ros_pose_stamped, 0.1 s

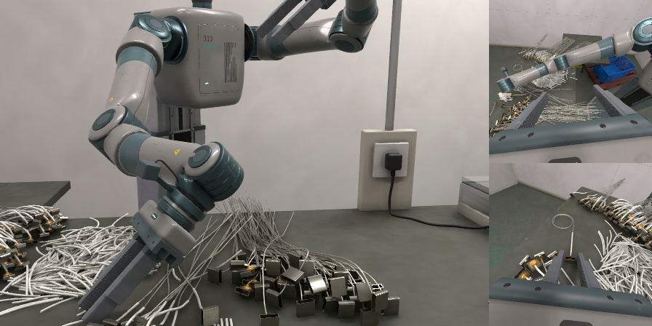R 580 -767 26, -29 -67 -68, -91 40 -1, 34. L 507 -255 421, -52 -52 -68, -79 59 15, 115. Camera 1109 -1071 362, -62 75 -22, 77 64 -1
right_pose: {position: {x: 0.5798, y: -0.7665, z: 0.0261}, orientation: {x: 0.499, y: -0.769, z: 0.220, w: 0.332}}
right_gripper: {position: 0.0337}
left_pose: {position: {x: 0.5069, y: -0.2548, z: 0.4206}, orientation: {x: 0.437, y: -0.806, z: 0.113, w: 0.383}}
left_gripper: {position: 0.1150}

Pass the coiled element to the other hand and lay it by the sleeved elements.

right_pose: {position: {x: 0.5799, y: -0.7660, z: 0.0294}, orientation: {x: 0.499, y: -0.770, z: 0.220, w: 0.332}}
left_pose: {position: {x: 0.5068, y: -0.2540, z: 0.4204}, orientation: {x: 0.438, y: -0.805, z: 0.112, w: 0.383}}
